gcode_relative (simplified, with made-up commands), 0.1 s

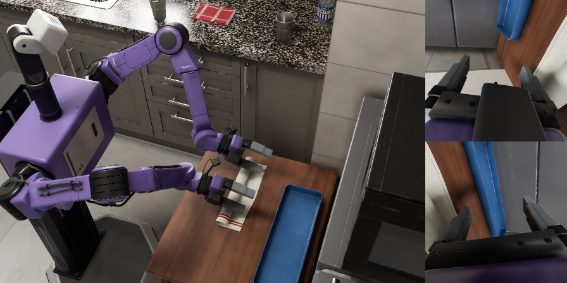R 626 39 90, 95 2 -31, 31 -2 95, 94. L 638 207 91, 95 2 -31, -31 2 -95, 94. Camera 859 -804 1389, -24 61 -76, 95 31 -5

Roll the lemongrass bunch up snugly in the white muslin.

T1 G91 G1 X-1.5 Y0.1 Z-5.3
T2 G91 G1 X-1.6 Y0.4 Z-4.9
